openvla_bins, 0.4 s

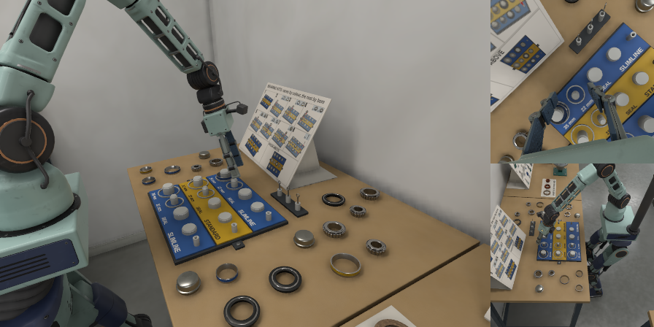R -27 7 893, 31 88 36, -10 41 -91, 72. Base. Camera 435, -6 -91 -40

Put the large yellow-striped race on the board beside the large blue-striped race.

167 150 71 131 131 142 133 128 128 128
